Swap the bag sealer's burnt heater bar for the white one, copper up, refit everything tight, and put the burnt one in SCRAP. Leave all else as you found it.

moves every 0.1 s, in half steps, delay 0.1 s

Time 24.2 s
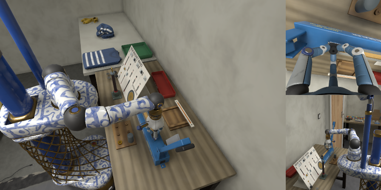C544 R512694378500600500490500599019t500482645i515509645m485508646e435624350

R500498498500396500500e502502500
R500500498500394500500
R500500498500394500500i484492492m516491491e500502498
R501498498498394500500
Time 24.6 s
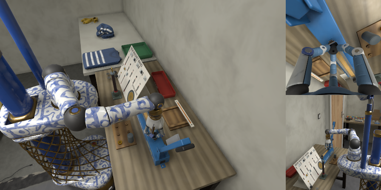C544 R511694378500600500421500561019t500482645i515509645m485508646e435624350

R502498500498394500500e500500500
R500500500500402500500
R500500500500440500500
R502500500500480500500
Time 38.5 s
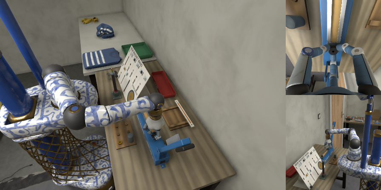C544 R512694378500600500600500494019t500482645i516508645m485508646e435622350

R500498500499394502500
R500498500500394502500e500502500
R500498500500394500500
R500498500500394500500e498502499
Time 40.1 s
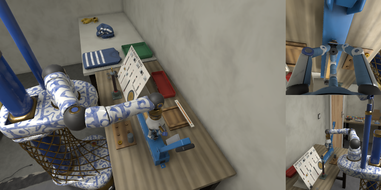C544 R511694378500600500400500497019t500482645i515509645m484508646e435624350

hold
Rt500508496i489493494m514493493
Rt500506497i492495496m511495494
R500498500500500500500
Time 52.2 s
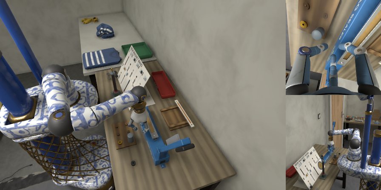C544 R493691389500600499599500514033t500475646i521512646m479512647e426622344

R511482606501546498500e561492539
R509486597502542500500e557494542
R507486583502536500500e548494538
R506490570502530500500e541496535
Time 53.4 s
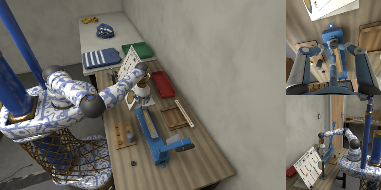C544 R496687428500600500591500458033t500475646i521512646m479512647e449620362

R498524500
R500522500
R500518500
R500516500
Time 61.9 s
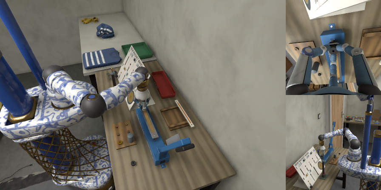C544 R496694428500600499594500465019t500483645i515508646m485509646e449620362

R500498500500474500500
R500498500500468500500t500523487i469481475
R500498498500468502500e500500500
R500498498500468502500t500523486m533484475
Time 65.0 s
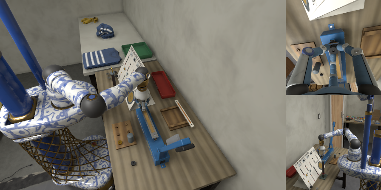C544 R496694428499600500593500463021t500481646i516509647m483509647e449620362

R498498500500414500500e497502497
R500498500500402500500i485489491m517493491
R500498500499398502500e503502503
R500498500499398502500
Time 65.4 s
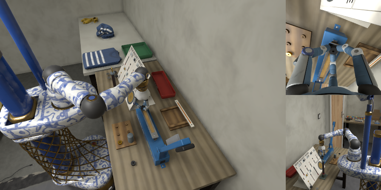C544 R496694428500600500598500520019t500482645i514509646m484508646e449621362

R500498500500400502500e500500500
R498498500500400500500e500502500
R498498500500398500500e500502500
R500498500498398500500e500504498
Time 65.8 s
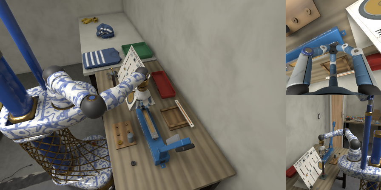C544 R496694428500600500556500583019t500482645i515509646m484508646e449621362

R500500500498398500500
R500500500499398502500e500498500
R500498500499398502500
R500498500500400500500e497502497
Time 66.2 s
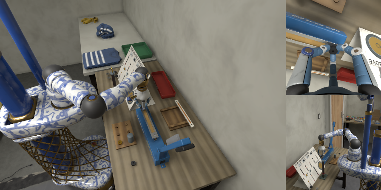C544 R496694428500600499481501598019t500482645i515508646m484508646e449622362

R500500500500400500500e500504500
R500500500499398502500e500504498
R500498500499398502500
R500500500500398500500e497502497
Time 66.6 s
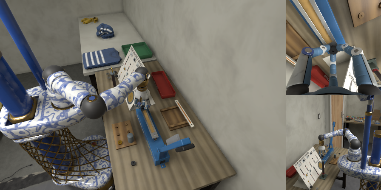C544 R496694428500600499418500557019t500482645i515508646m485508646e449622362

R500498500500398500500
R500498500500400500500e497502497
R500500500500400500500
R500500500500398502500e500502500
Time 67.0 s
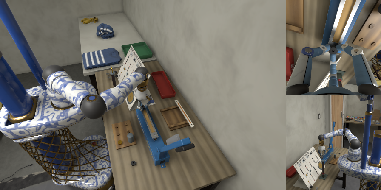C544 R496694428500600499400500492019t500482645i515508646m485508646e449622362

R500500500499406502500
R500498500500442500500e500504500
R498500500500480500500
R498500500
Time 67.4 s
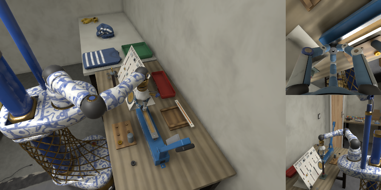C544 R496694428500600500431500427019t500482645i515508646m485508646e449622362

Rt500511495i485490491m516494492
Rt500509496i488492493m512495494
R500498500500502500500t500503499i496497498m504498498
R500498500500506500500t500499500i500501500m499500500
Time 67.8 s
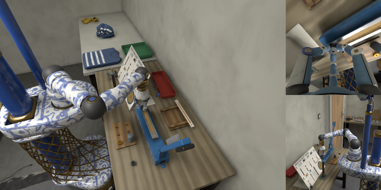C544 R496694428500600500432500427019t500482645i516508646m485508645e449623362

R500496500500512500500t500499500i501501500m499500500
R500496500500524500500t500498500i501501500m498500500
R500496500500554498500t500498500i501501500m498501500e500498500
R500496500500586498500
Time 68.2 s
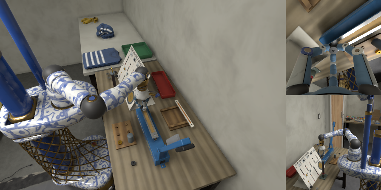C544 R496694428500600500425499434024t500480646i518509647m483509646e449622362

R500498500502600500500e500502500
R500500500502602500500i502502500m499501500
R500500500500602498500t500499500m498501500e500500500
R500500500500600498500i502502500m498502501
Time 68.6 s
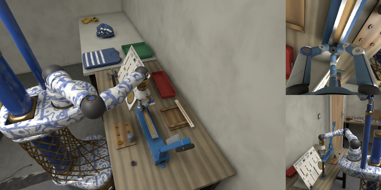C544 R496693428500600500400500499026t500478646i518510647m481510646e449621362

R500500500500600500500t500498501e500498500
R500498500500602500500e503498503
R500498502500602500500e503500503
R500500500500602498500
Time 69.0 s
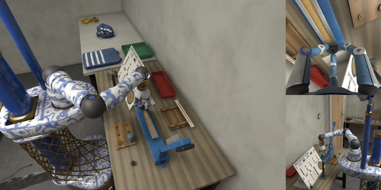C544 R496693428500600499428500570031t500476646i520512647m480512647e449621362

R500500500500602498500e500498500
R500500500502602500500
R500500500502602500500e500500500
R500500500500602498500e500506498
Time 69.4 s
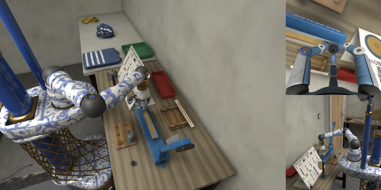C544 R496693428500600499499501600031t500476647i520512647m480512647e449620362

R500500500500602498500
R500500500502600500500e497498497
R500500500502600500500
R500500500500602498500e500502500
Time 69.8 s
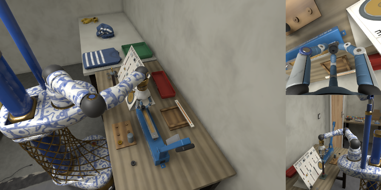C544 R496693428499600500569501572031t500476647i520512647m480512647e449620362

R500502500500602498500
R500502500502602500500e497500497
R500502500502602500500
R500502500500594498500e500500500
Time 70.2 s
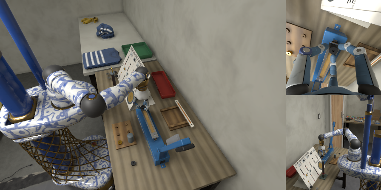C544 R496694428499600500600501502031t500476647i520512647m480512647e449620362

R498500500500558500500
R498500500500520500500
hold
hold
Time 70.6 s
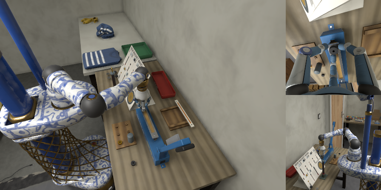C544 R496694428500600500591500458031t500476647i520512647m480512647e449620362

Rt500503500i498499500m503498500
R500500500500498500500t500505500i496498500m505497500
R500500500500496500500t500505500
R500498500500492500500t500504500i496497500m504498500
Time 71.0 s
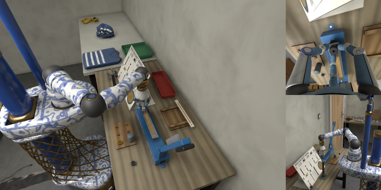C544 R496694428500600500591500459025t500480647i518511647m482510647e449620362

R500498500500486500500t500503498i496498498m505497497
R500500500500474500500t500506496i491495495m510494494
R500500500500442500500t500508496i489494494m513493493e500504500
R500498500500412502500e500506500
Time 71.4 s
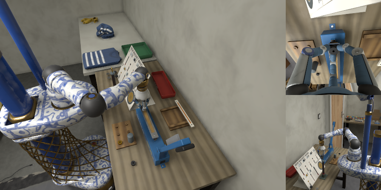C544 R496694428500600499597500475020t500482645i516510646m484508646e449620362

R500498500500402502500t500508497i490493495m513495494e500502500
R500498500500400500500t500509496i488491493m515494492e500502500
R498498500500398500500t500511495i487490492m517493491e500502500
R498498500499398502500i486490492e503500503
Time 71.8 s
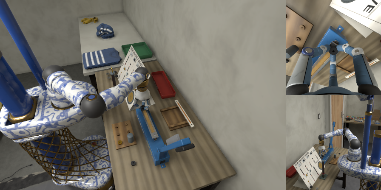C544 R496694428500600500588500548020t500482646i515510646m484508646e449621362

R500498500499398502500e503500503
R500498500500398500500e500502500
R498498500500400500500e500500500
R498498500498400500500e503502503
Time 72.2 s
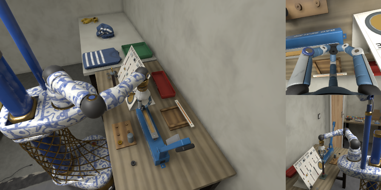C544 R496694428500600500529500596019t500483646i515509646m484508646e449621362

R500498500498398500500
R500498500500398502500e500500500
R498498500500398502500e500504500
R498498500500398500500e500504500
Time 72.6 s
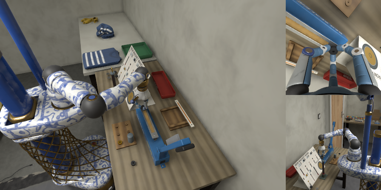C544 R496694428499600500453500588019t500483646i515509646m484508646e449621362

R498498500498400500500
R498498500498400500500e500498500
R498498500500398502500e500506500
R500498500500398502500
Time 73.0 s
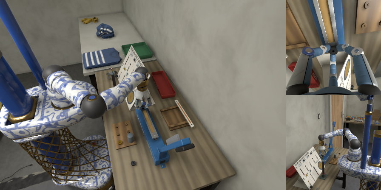C544 R496694428500600499405500530019t500482646i515509646m484508646e449621362

R500498500500400500500e500502500
R498498500500398500500
R498498500500398500500e500500502
R500498500498406500500
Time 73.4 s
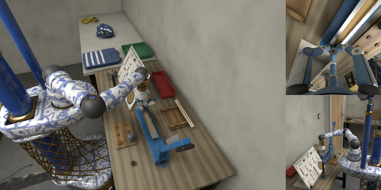C544 R496694428500600500411500454019t500482646i516509646m485508646e449621362

R500498500500442500500t500512494i486490491m516494491e500502500
R500500500500480500500
Rt500509495i488491493m514495493
Rt500507497i491493495m511497495
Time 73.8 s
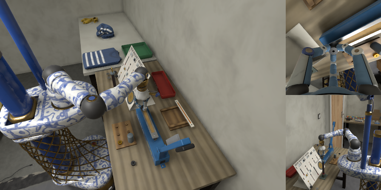C544 R496694428500600500433500426019t500483645i516509646m485508646e449622362

Rt500505498i493495497m508497497
R500498500500502500500t500502499i497498499m503499499
R500496500500506500500t500500499i500501500m499500500
R500496500500512500500t500499500i501501500
